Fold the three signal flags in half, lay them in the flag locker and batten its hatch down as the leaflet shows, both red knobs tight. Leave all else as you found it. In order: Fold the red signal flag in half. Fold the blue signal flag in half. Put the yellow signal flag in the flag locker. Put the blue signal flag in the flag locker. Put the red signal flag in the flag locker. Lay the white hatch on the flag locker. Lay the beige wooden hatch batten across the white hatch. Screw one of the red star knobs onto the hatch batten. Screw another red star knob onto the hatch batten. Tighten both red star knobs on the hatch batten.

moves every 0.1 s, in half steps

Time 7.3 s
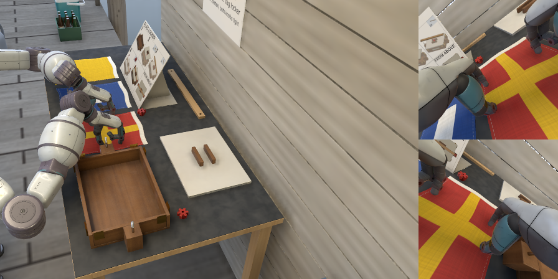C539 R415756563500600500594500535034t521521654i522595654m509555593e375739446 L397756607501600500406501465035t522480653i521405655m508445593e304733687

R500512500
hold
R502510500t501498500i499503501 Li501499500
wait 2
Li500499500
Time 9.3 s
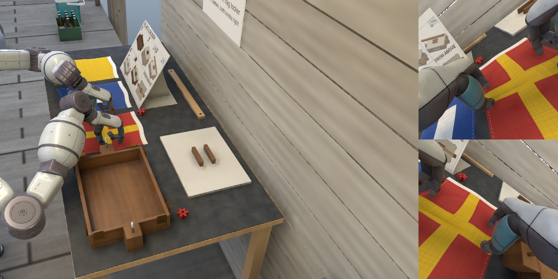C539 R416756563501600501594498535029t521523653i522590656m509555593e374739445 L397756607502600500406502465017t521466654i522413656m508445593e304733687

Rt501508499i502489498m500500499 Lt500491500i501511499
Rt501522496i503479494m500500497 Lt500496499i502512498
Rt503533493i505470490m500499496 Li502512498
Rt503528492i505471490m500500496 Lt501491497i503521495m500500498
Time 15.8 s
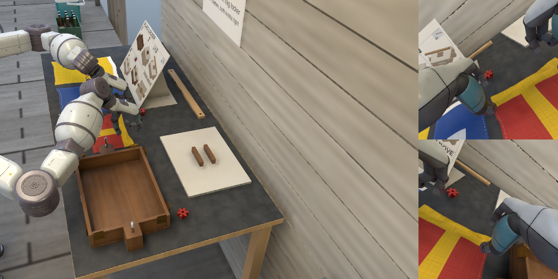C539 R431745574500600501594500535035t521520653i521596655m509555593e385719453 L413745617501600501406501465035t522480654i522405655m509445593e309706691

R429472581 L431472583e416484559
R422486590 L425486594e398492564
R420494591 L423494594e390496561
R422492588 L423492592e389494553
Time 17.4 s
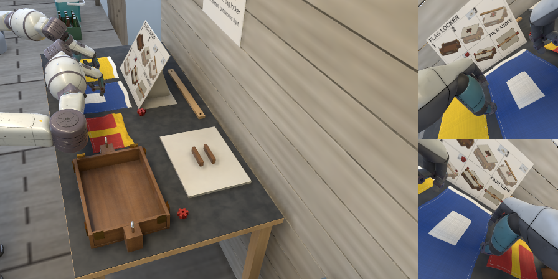C539 R384739627500600500594500535035t521520653i521596655m509555593e395703510 L367739672500600500406501465035t522480654i522405655m509445593e239699716

R503516506 L508518503
R506534513 L517538506
R509548517 L523554507
R508550515 L523558507
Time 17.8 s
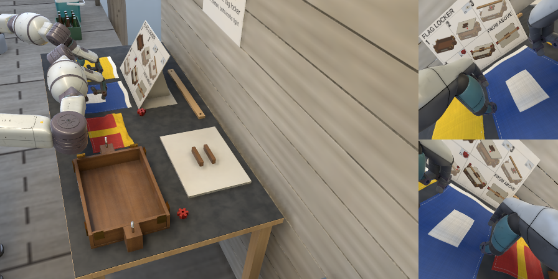C539 R385746630500600500594500535035t521520653i521596655m509555593e395706511 L371747674500600500406500465035t522480654i522405655m509445593e241701716

R503550510 L515556504
R501548506 L506550501
R500540502 L500540500
R500530500 L500528500
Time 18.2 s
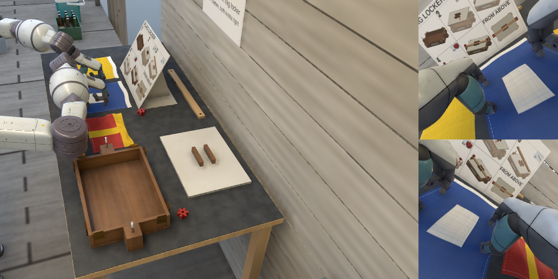C539 R385756631500600500594500535035t521520653i521596655m509555593e394711511 L372756674500600500406501465035t522480654i522405655m509445593e242705716

R500516500 L500516500
R500506500
Ri500499500
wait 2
Ri500498500 L498512500
R502508502 L500510502t500499500
L500510502
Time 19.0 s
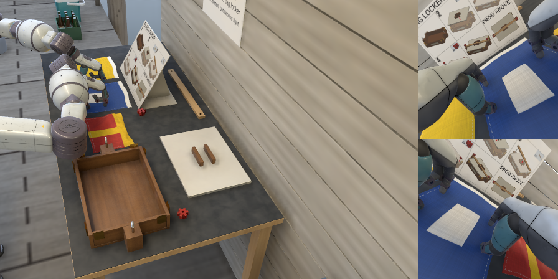C539 R385756631500600500594500535035t521520653i521596655m509555593e394711511 L372756674500600500406500465035t521480653i521404655m509445593e242705716

Lt500500499
hold
Rt501501500
Rt500502500i500497500 Lt500498500i500502500
Rt501505500i501494500 Lt500495501i500505500
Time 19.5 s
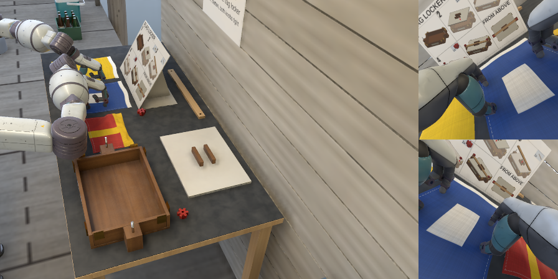C539 R385756631500600500594500535035t521520653i521596655m509555593e394711511 L372756674501600500406501465035t521481653i521404655m509445593e242705716

Rt500509500i501491500 Lt500491501i501509500
Rt500512500i501488500 Lt500488500i501512500
Rt500512500i501487500 Lt500488500i501512500
Rt501511500i502486500 Lt500500499i501513500
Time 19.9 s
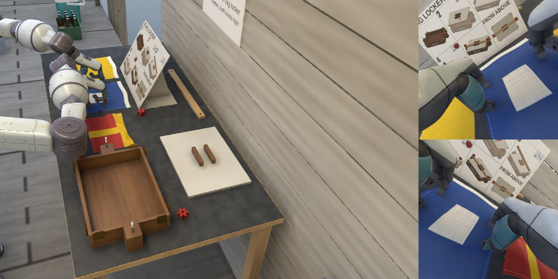C539 R386756631500600501594499535022t521530654i522590656m509555593e394711511 L372756674501600500406501465025t521474654i522412655m509445593e242705716

Rt500511500i502484500 Li502514500
Rt500510500i502489499 Lt501487498i502514497m500500499
Rt500504499i501493498 L496512499t502473495i504524492m500501496
Rt500503500 Lt503464491i506532488
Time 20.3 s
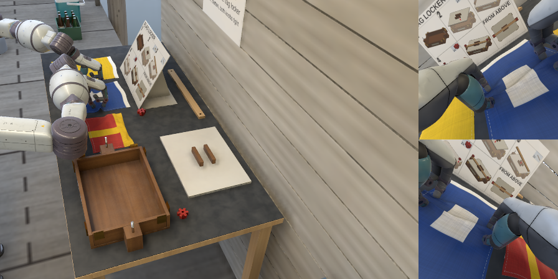C539 R386756631501600501594499535010t522540653i522586656m509555593e394711511 L372757674501600500406501465000t522460651i525432651m509446590e242705716

Rt501507498i503480496m500500498 Lm500500496
Rt502517494i505469492m500499496 Lt502483494m500500496
R498508500498500502500t503526489i506463487 Lt502484494i502513494m500500496
R498506500t502518493i504478492m500500496 Lt502484494i502514494m500500496
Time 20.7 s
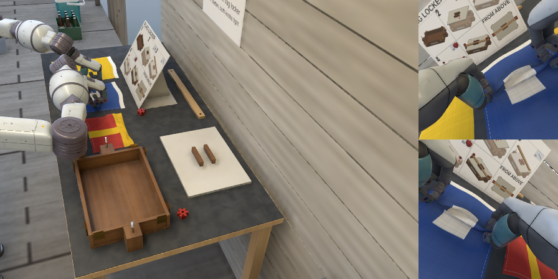C539 R386757631501600500594499535000t524549650i532566652m509554589e394712511 L372757674500600500406501465000t523451649i528437650m509446585e242705716

Rt500514495i500485494m500500496 Li501514495m500500496
Rt500511496i495489495m500500496 Lt501486496i500512496m500500496
Rt502508498i498490497m500500496 Lt502488497i500510497m500500496
Rt503504499i499493498m500500496 Lt502490498i501508498m500499497
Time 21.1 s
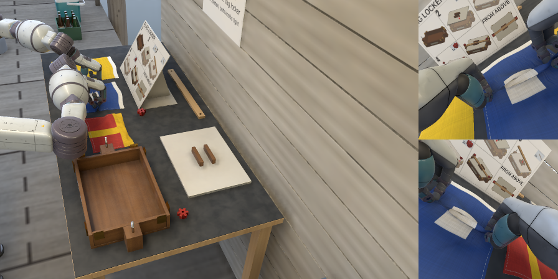C539 R385757631500600501594499535000t519549650i526567653m509554585e394712512 L372757674501600500406501465000t521451650i526437651m509446581e242705716

Rt503502500i500496499m500500496 Lt501494499i500505499
Rm500500496 Lm500499499
Rt504510497i502490496m500501498 Lt502488496i502511496
Rt504515495i502486494m500501498 Lt502486495i502512495
Rt504516495i502485494m500501499 Li502513495
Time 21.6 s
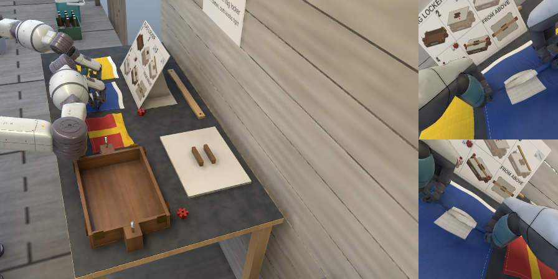C539 R385757631500600501594500535000t519547651i525566653m509555579e394712511 L372757674501600500406501465000t521451651i526437652m509444579e242705716

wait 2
R502498498 L500500502
R502490500m500500499 L500490502t502485495e502490500
R500468502 L500468500t503485495e498482502
R498446502 L500446498i502513494
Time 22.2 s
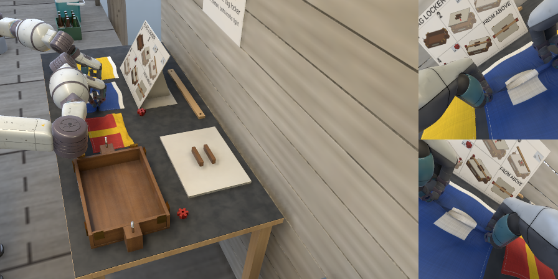C539 R386754631500600500594500535000t519548651i525566653m509555579e394710512 L372754674500600500406501465000t520451651i526438653m509444579e242704716

R498436500 L499436496t503485495
R500438502 L501438496t501504502i499494502m500501514
R500464502 L502462498t501500502i499497503
hold
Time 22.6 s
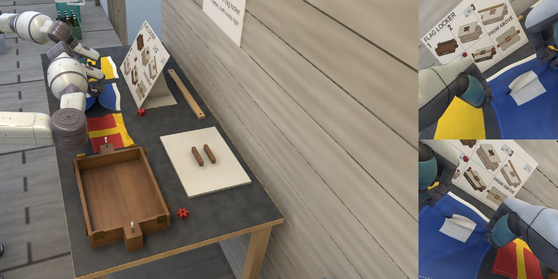C539 R385742631500600500594500535000t519548651i525566653m509555578e395703513 L372742673501600500406501465000t520453653i525434655m509446590e243701716

Lt501496501
Lt501498500i501505499
Lt501491497i501510497m500500498
R500512498 L500506500t501497498i501503499m500500499
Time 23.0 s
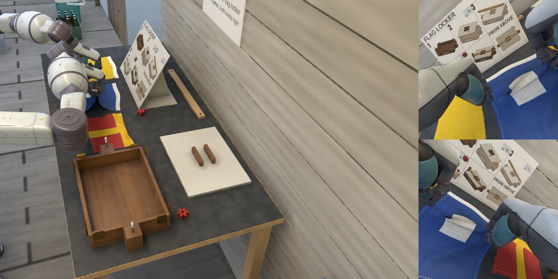C539 R385742631500600500594500535000t519548651i525566653m509555578e395703513 L372742673500600500406500465000t521451653i525435655m509445592e244701716

R501530496 L500516500t500514500i498485501
R503544493 L500524500t500526501i496467501m500500501
R503548493 L500526500t500530500i496465500
R501544494 L500522498i498481499m500500501
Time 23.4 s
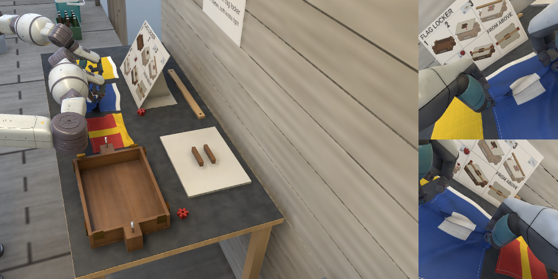C539 R386749630500600500594500535000t519548651i525566653m509555578e395707511 L372746673500600500406500465019t521469654i522414656m509445592e243702716

R501536494 L500518498i499493498
R501522496 L500512500i500499499
hold
R498502500
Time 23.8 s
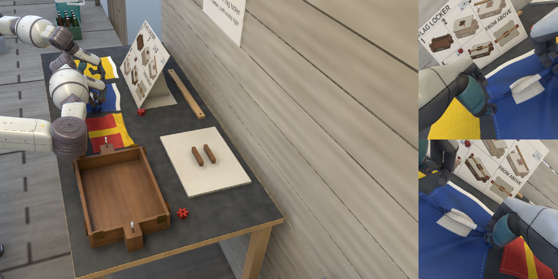C539 R386755629500600500594500535000t519548651i525566653m509555578e394710510 L372749673500600500406501465040t521483653i521401655m509446593e243703716

hold
R500502500
L500512500
L500530500
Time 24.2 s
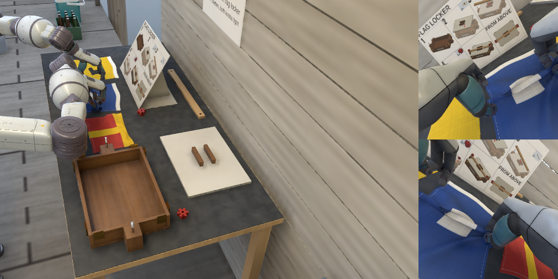C539 R386755629500600500594500535000t519548651i525566653m509555578e394710510 L372750673500600500406501465040t521483653i521401655m509446593e243703716

L500540500
L500536500
L500524500
hold
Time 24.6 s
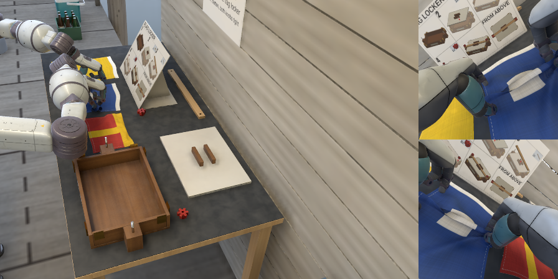C539 R386755629500600500594500535000t519548651i525566653m509555578e394710510 L372756673501600500406501465040t521484653i521402654m509446593e243706715

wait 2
Lt500497500i500502500
Lt500493500i500506500
Lt500490500i501509500
L500508500t501488500i502512500
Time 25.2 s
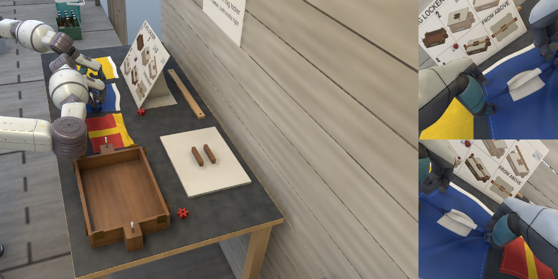C539 R386755629500600500594500535000t519548651i525566653m509555578e394710510 L372756673501600500406501465036t521481653i521403655m509446593e243706715

Lt501489500i502512500
L500508500t501501500i502512500
Li501513500
Li501514500
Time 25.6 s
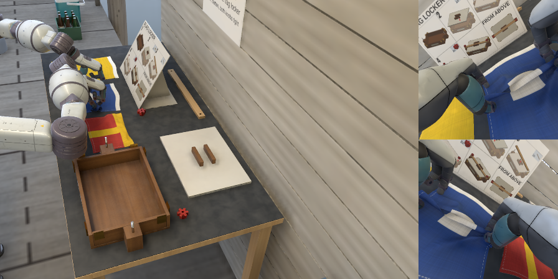C539 R386755629500600500594500535000t519548651i525566653m509555578e394710510 L373756673501600501406501465029t521478653i522411656m509446593e243706715

Lt500499500i501507499
Lt501483498i503517496m500500498
Lt502471495i505528491m500501496
Lt502467492i505532489
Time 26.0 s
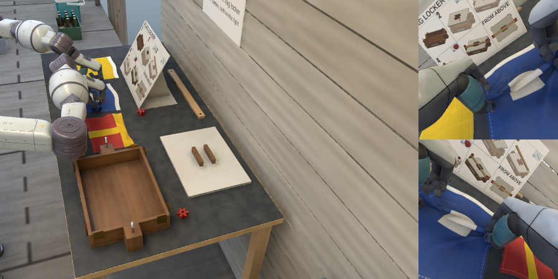C539 R386755629500600500594500535000t519548651i525566653m509555578e394710510 L372756673501600501406501465020t521474653i524422654m509445592e242706715

Lt502473492m500500496
Lt501482494i502512495m500500496
Li502513495m500500496
Lt502481494i503515495m500500496
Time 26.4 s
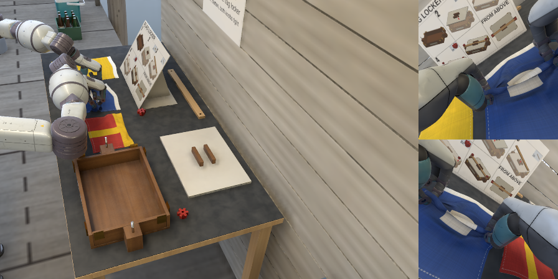C539 R386755629500600500594500535000t519548651i525566653m509555578e394710510 L372757673500600500406500465000t523457650i526437650m509446586e243706715

Lt502480494i503516494m500500496
Lt501481494i502515494m500500496
Li500515494m500500497
Lt501482494m500499497
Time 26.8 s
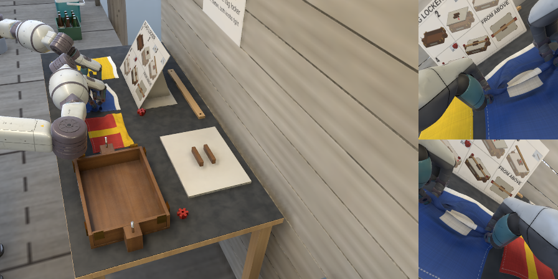C539 R386755629500600500594500535000t519548651i525566653m509555578e394710510 L372757673500600500406500465000t521457651i526438651m509446581e243706715

Lt502482495i502514495
Lm500498499
hold
Li503515494
hold
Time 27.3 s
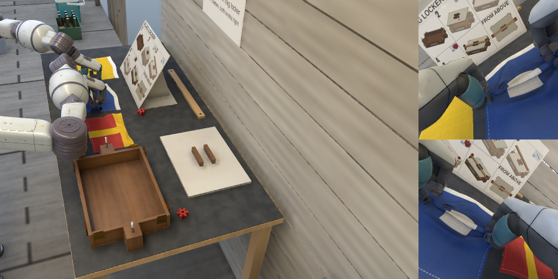C539 R386755629500600500594500535000t519548651i525566653m509555578e394710510 L372756673500600500406500465000t521457652i526438652m509444579e243706715

L500500502
R500496502 L500490500t502481494
R500474502 L500468500e498484502
R498450502 L500446498
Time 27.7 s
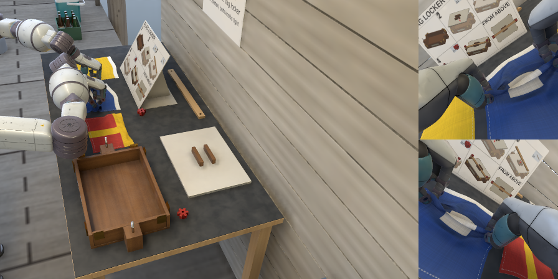C539 R386754630500600500594500535000t519548651i525566653m509555578e394709510 L372754673500600500406500465000t522457652i528438653m509444579e243704716

R498436502 L499434496i501515494
R498438502 L501438496
R498450502 L502452498i500516493
R500468502 L502466500t502481494
